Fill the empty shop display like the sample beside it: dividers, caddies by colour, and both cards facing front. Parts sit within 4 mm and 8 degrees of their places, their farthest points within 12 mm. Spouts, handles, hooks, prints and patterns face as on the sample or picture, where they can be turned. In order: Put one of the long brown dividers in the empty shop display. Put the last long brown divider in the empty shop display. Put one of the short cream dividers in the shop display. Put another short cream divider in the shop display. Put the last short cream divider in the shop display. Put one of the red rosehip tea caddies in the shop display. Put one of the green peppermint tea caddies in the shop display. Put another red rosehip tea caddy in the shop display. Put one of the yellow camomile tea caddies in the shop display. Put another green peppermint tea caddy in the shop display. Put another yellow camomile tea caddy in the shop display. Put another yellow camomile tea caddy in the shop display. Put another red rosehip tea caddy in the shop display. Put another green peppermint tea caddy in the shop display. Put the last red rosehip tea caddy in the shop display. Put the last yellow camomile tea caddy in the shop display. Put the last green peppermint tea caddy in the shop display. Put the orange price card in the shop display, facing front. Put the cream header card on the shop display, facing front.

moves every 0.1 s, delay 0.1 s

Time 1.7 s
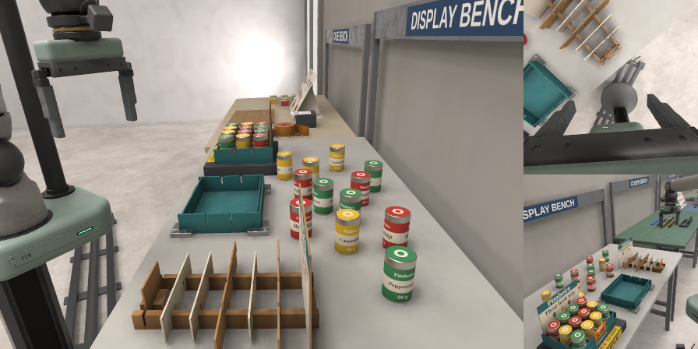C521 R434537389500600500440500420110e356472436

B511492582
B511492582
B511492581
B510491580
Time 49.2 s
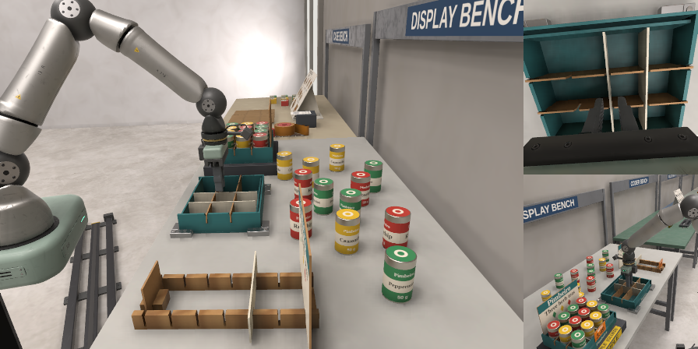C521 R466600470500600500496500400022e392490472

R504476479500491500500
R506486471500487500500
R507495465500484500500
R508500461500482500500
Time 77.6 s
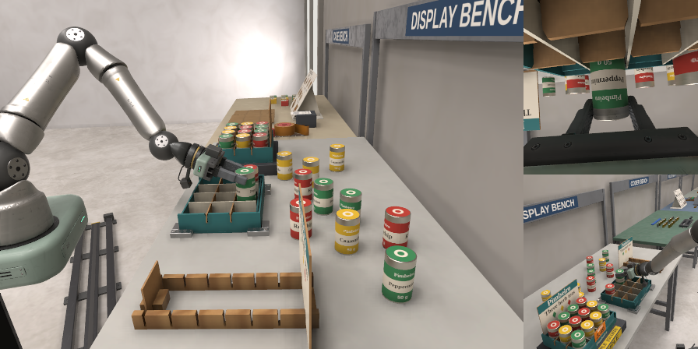C521 R486592462592538487514500599051e375506501

R500519500e510516508
R500513500e507511505
R500507500e504506502
R500502500e502502500
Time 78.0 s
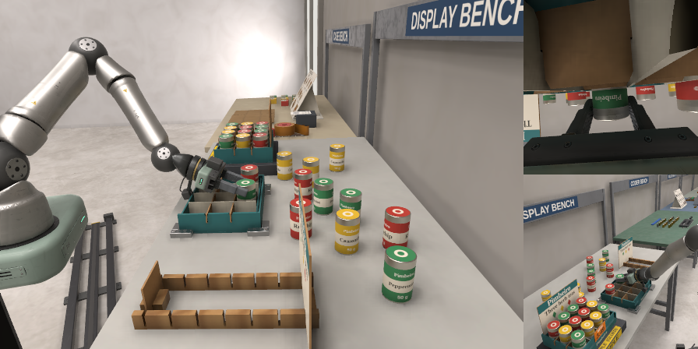C521 R486600462592538487514500599051e379513505

hold
hold
hold
R500500500499501499510
R500500500499501499508
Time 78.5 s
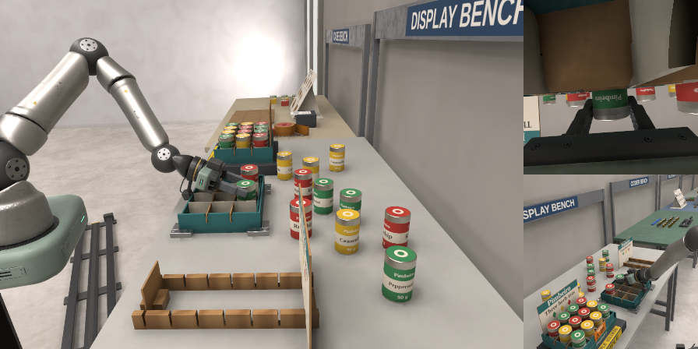C521 R486600462592537487514500599056e380513505

R500500500500500500500
hold
R500498500
R500494501e498491494
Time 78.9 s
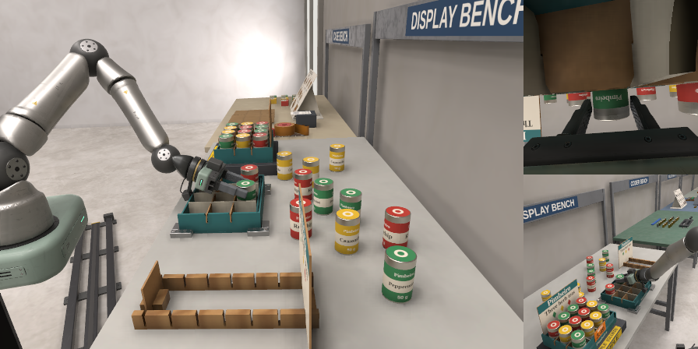C521 R486600462592537487514500599059e379514506

R500484500e493484490
R500472499
R502465498500500501500
R508464495500500502500
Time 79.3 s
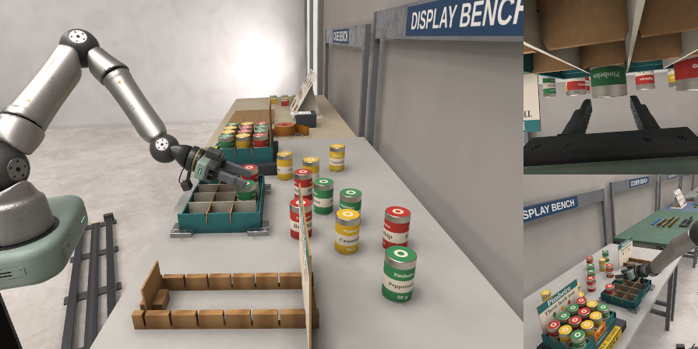C521 R486591462592537487514500599059e376507502

R518471490501500503500
R529482483501501504500
R537493477501501506511
R542502474501501507500
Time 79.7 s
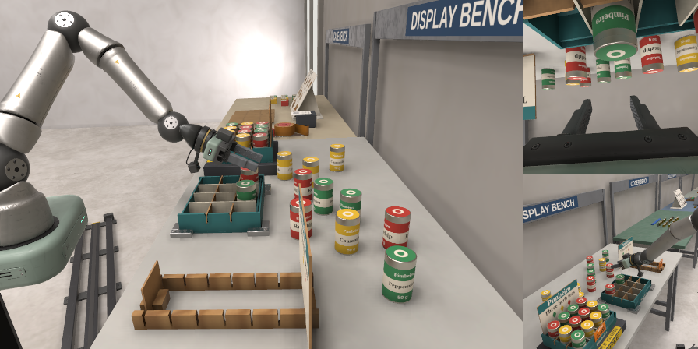C521 R496580457589542486515500599059e377497491

R545506472502501508500
R546507473502501508500
R545506473502501508500
R545507473502501508500
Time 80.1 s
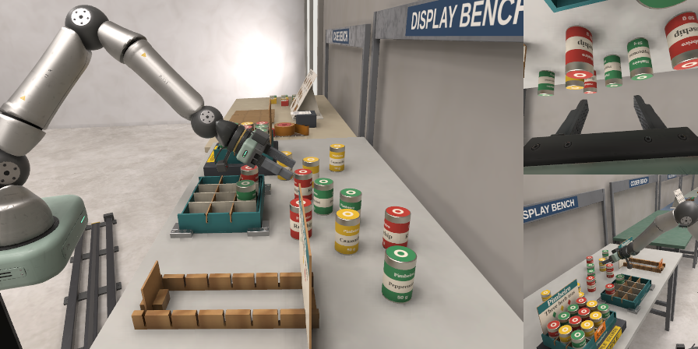C521 R516582445583553485517500599070e396496476

R546507472502501507500
R545507473502501507500
R545507474502501508500
R546507473502501508500e535524447
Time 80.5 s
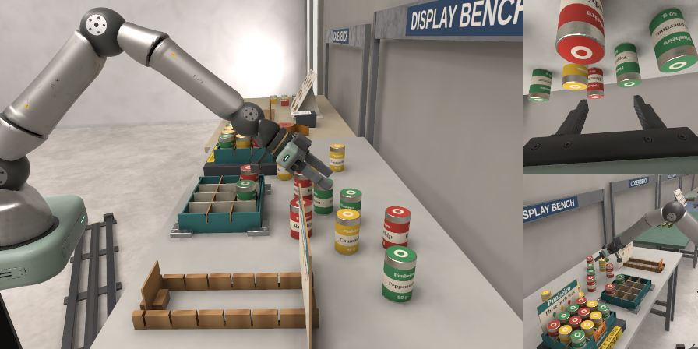C521 R537585434576563485519501598070e414500456

R546507473502501508500e535533453
R546508474503501508500e534543459
R542507475503501507500e532550466
R536507480502500506500
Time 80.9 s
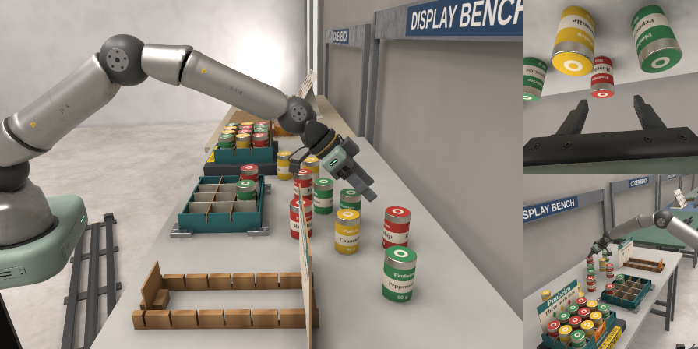C521 R558588422568572485522500598070e430514435

R529505485501500504500
R521504489501500502500
R512502493501500501500
hold
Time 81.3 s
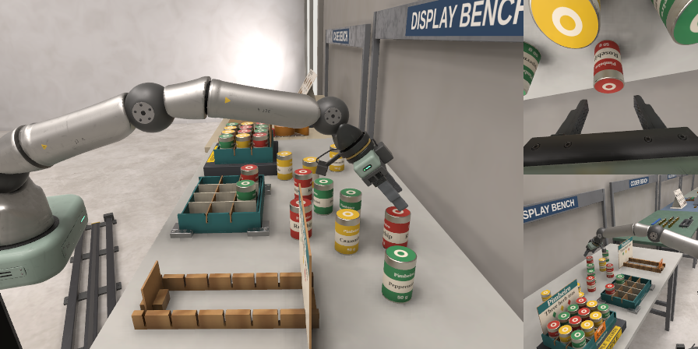C521 R569590416563577486522500598070e441537427

hold
hold
hold
R501507501
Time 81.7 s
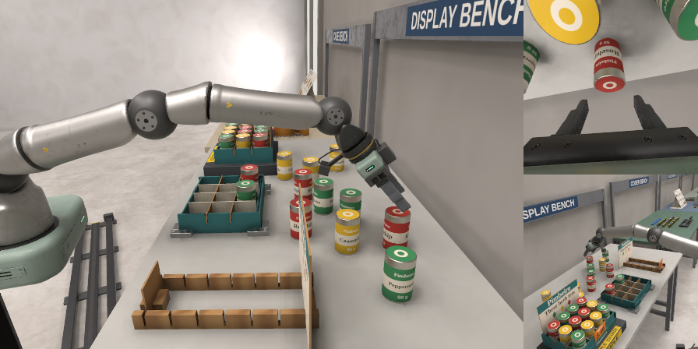C521 R569590415563577486522500598070e442541427

R501515501
R501525500
R500528500
R500523500
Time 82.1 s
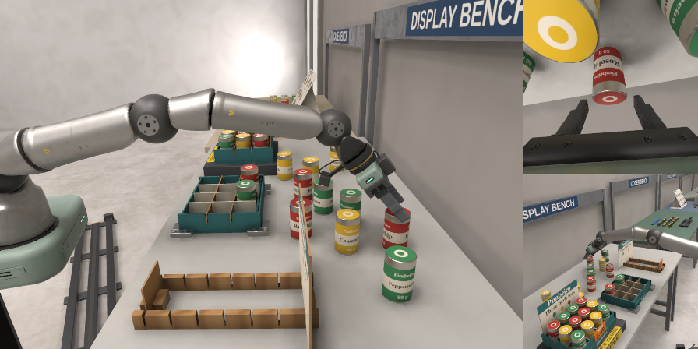C521 R570598416563577486522500598070e443543427

R500512501
R500506500
R500502500
hold
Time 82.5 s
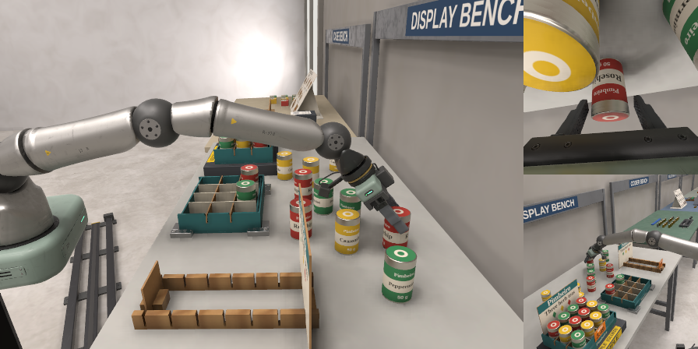C521 R570603416563576486522500598070e443545427

R500499500500500500472
hold
hold
hold
